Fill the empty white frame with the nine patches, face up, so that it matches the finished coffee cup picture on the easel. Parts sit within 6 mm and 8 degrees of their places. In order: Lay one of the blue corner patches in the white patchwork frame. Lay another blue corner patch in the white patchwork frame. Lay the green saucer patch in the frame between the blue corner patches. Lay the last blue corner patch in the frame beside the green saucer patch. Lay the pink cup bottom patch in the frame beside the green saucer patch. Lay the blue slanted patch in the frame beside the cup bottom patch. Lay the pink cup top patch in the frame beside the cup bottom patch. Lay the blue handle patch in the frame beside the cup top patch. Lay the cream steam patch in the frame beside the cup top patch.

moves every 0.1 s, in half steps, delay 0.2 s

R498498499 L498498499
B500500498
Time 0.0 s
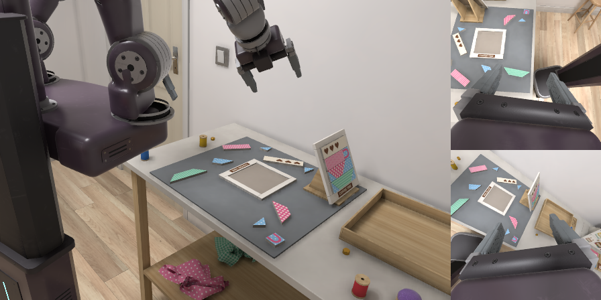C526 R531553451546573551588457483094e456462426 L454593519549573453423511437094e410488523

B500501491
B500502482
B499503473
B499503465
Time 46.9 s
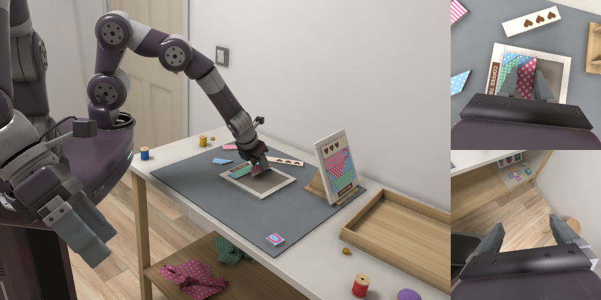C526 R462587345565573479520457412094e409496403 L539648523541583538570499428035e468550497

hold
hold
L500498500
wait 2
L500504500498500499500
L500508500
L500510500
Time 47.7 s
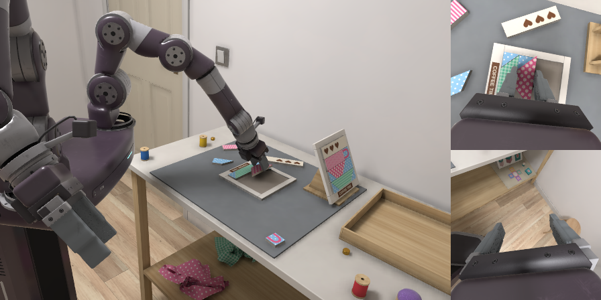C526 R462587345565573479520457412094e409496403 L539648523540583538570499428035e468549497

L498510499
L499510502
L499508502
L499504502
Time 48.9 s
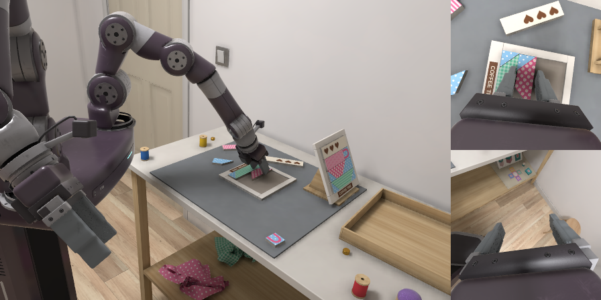C526 R462587345565573479520457412094e409496403 L539651523541583538570498428041e469552498

L490470505500508500505
L476468515499522502500
L459474526498536503500
L445482531497546505500
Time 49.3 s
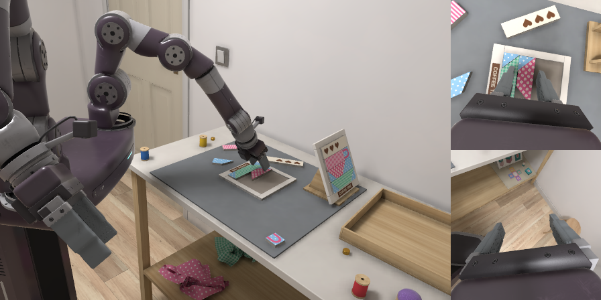C526 R462587345565573479520457412094e409496403 L538647524542583536567499425046e467549498

L435490535498552506500
L435496535498556506500
L434502533498556506500
L435506535498556506500
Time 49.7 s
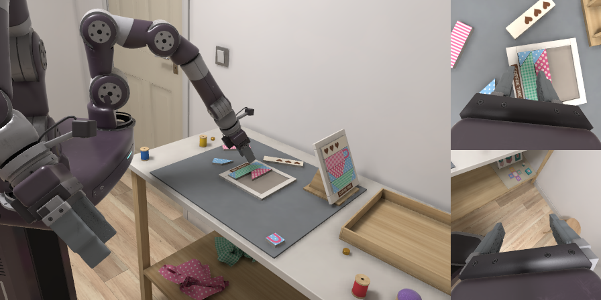C526 R462587345565573479520457412094e409496403 L526643530549585519537500407046e458541505

Re500502500 L436512533498554506500e495484556
L440514531500550507500e499492554
L451516525501540506500e498502544
L464516520501530506500
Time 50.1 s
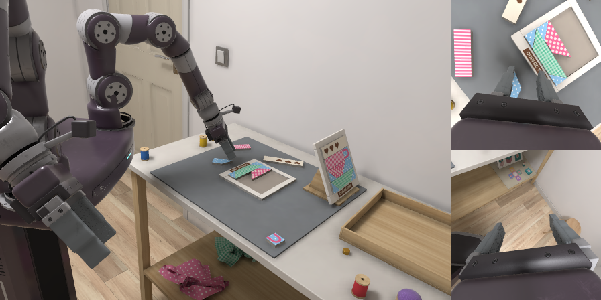C526 R462587345566573479520457412094e409496403 L513645538549587499497500400046e453538515

L476512511501518503500
L490506505499508502500
hold
hold
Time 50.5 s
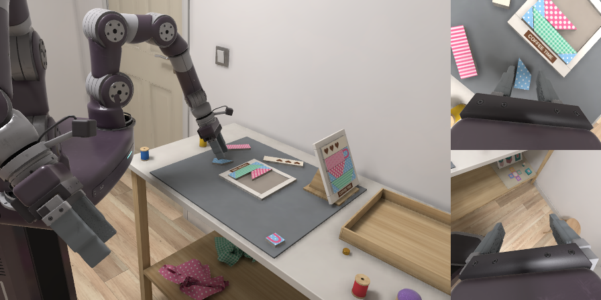C526 R462587345566573479520457412094e409496402 L506648541546588490478500403046e452538522

hold
hold
L502510501
L501522503
L499526502
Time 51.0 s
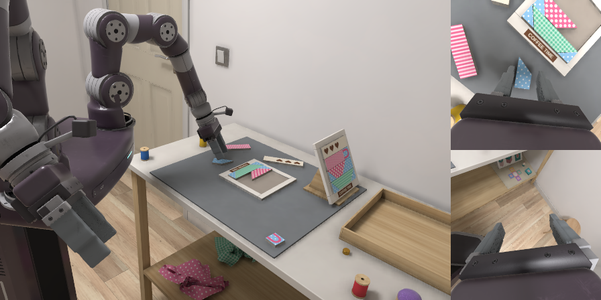C526 R462587345565573479520457412094e409496402 L506648541545589489477500403046e452538523

L500518500
L500510500
hold
L498500499
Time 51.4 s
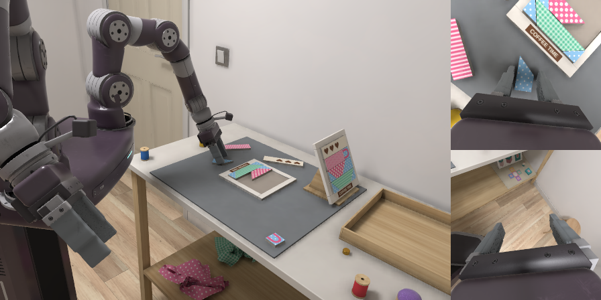C526 R462587345565573479520457412094e409496402 L506653542545589489477500403046e453542524

hold
L500500500500500500487
hold
hold
L498498499500500500496
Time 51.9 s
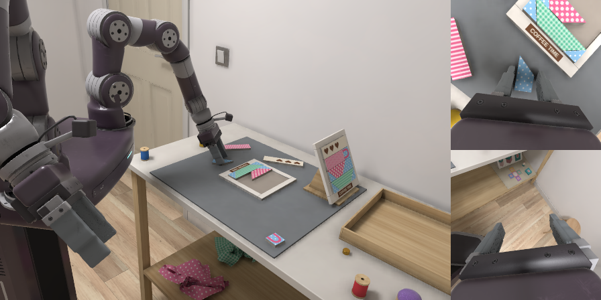C526 R462587345565573479520457412094e409496402 L506654542545589489477500403036e454543524

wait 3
L500484500501500498504
L502470497501498498500
L510464485500486500500
L522466469499472502500
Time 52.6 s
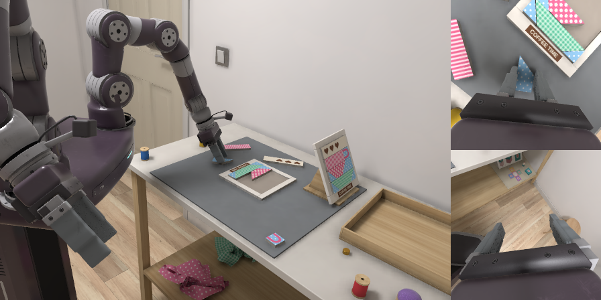C526 R462587345565573479520457412094e409496403 L506652542546588490478500403035e453542524

L534470455500458500500
L540474445500450500500
L539484439500446500500
L540492440500444500500
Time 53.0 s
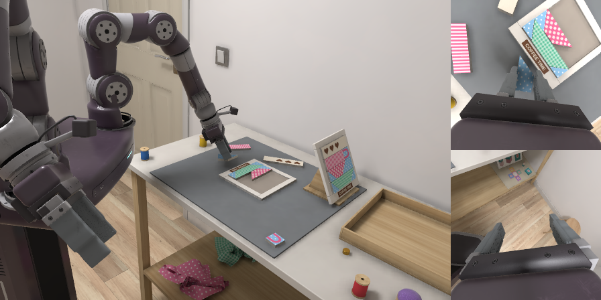C526 R462587345565573479520457412094e409496403 L511645535547589501501500400035e453536516

L539500442498444499500
L538502441498446499500
L536506444500450500500e534518455
L531512451500454500500e540520459
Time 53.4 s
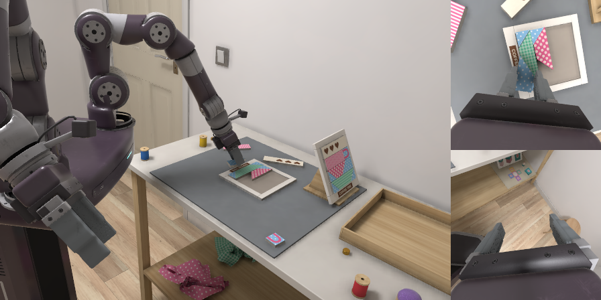C526 R462587345565573479520457412094e409496403 L520644522542589519542499409035e455536503

L525514461499464497500e537520469
L517514473499476497500e526518478
L509508487500488500500
L500502496500496500500
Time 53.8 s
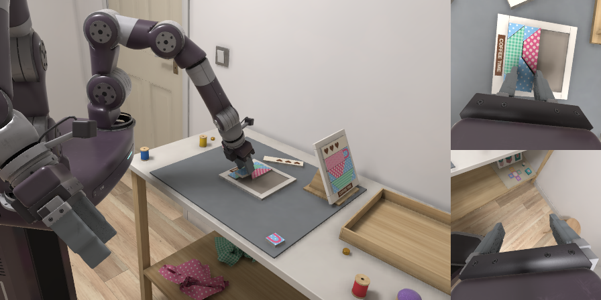C526 R462587345565573479520457412094e409496403 L526647512535589530567499426035e463540495

hold
L499498502
hold
hold
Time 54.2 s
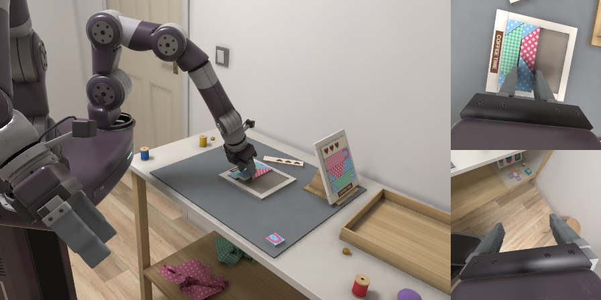C526 R462587345565573479520457412094e409496403 L527648511534589531570498428035e465542493

hold
L499498502
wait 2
L500506500
L500512500
L499514502
L499512502
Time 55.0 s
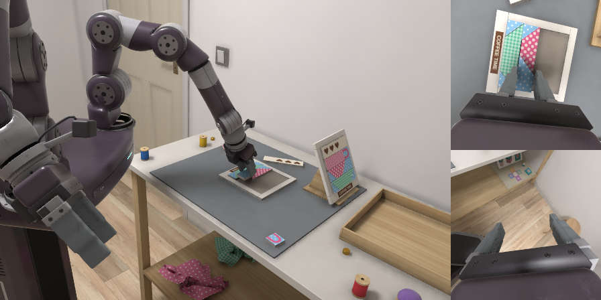C526 R462587345565573479520457412094e409496403 L527648511534589531570499428035e465542494

L499508502
L498508503
hold
hold
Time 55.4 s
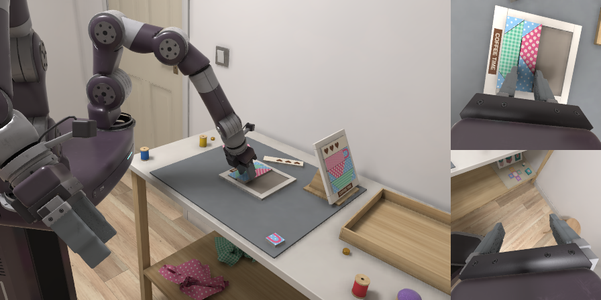C526 R462587345565573479520457412094e409496403 L527651511534589531570499428035e466545494

hold
L499498502499500502510
L499498502499500502506
hold
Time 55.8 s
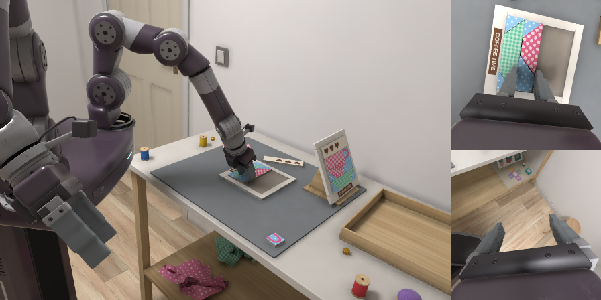C526 R462587345565573479520457412094e409496403 L527652511534589531570499428035e466545494

L500486500
L500474504501500498505
L497468524501506498500
L495470552501514498500
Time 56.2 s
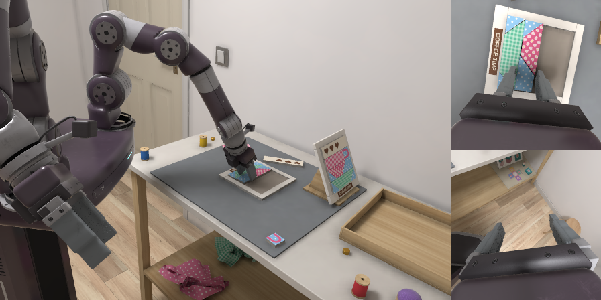C526 R462587345565573479520457412094e409496403 L527651512534589531570499428041e466544494

L494476579502520497500
L494484596502524497500
L492492602504528498500
L492496602505528496500
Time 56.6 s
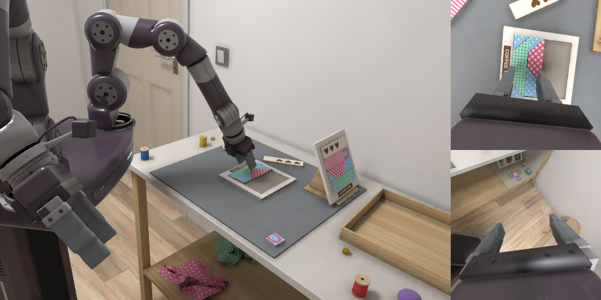C526 R462587345565573479520457412094e409496403 L527645522538588529563498422046e463539500

L492498602503528495500
L491498603503528495500
L491502603503528495500
L493504600503526495500
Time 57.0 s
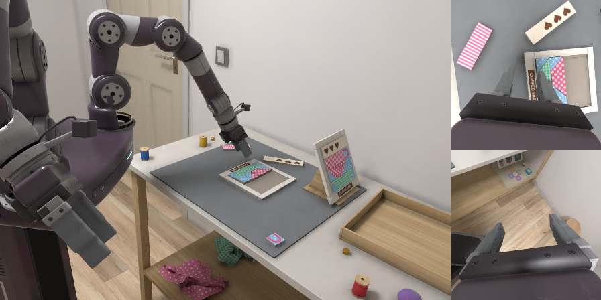C526 R462587345566573479520457412094e409496403 L525644543546586522545499411046e460539513

L495508594503524495500
L494512584502522497500
L494514565502516497500
L496514547502512497500
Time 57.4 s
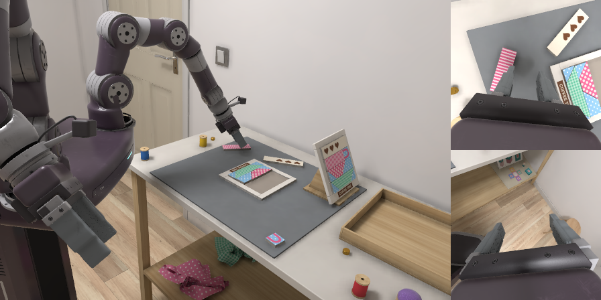C526 R462587345566573479520457412094e409496403 L523645565552584514527500404046e460542528

L498506525
hold
L498498499500500500500
L499498497
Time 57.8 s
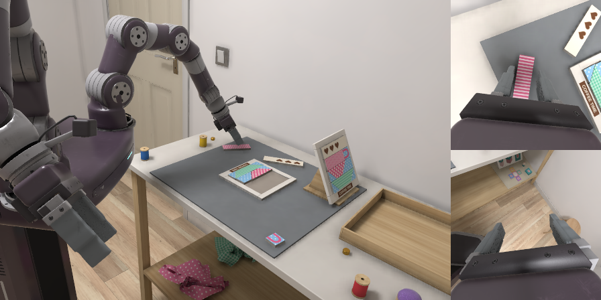C526 R462587345565573479520457412094e409496403 L522648576555583509517500401046e460547537

hold
hold
hold
L499498497
L500496496
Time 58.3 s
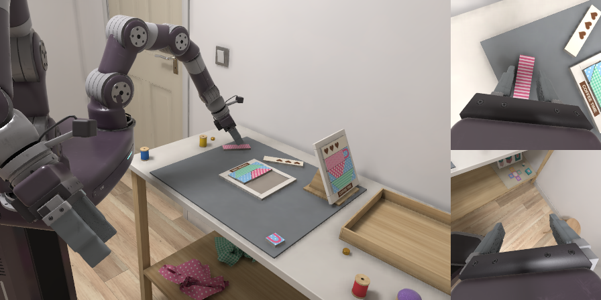C526 R462587345565573479520457412094e409496403 L522648576555583509517500401046e460547537

hold
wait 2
L499512502
L499524502
L500524500
